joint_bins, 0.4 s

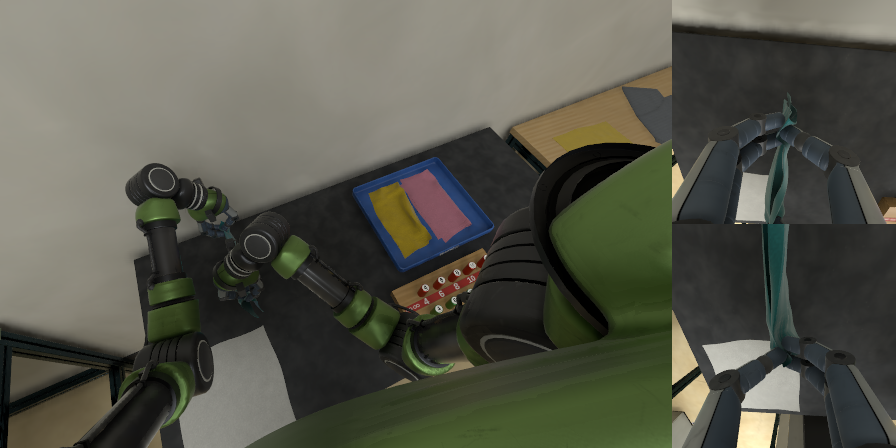R joints -32 0 116 38 -87 131, 391 68 144, 0 12 -99, -2 -99 -12, 0, tips 0 -5 143, 12 6 145, -12 6 145. L joints -10 23 88 40 -101 109, 587 66 143, 0 0 -100, -2 -100 0, 0, tips 0 4 141, 12 -8 144, -12 -6 144. Torso joints 732. Base. Camera 94 -29 861, 45 -22 -86, -43 -90 0

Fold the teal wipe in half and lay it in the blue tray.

134 126 136 126 116 127 0 128 128 128 128 128 128 128 128 128 121 130 129 126 131 136 0 128 128 128 128 128 128 128 128 128 128 128 128 128
